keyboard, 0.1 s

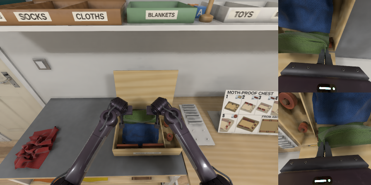R 97 599 460, 0 88 47, -100 0 0, 3. L -93 599 461, 1 88 47, -100 0 1, 2. Base. Head 0 42. Camera 1547, 0 67 74, 100 0 0

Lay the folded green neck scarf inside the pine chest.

R> f7 s7 k1 x1 L> f6 s7 k1 x2
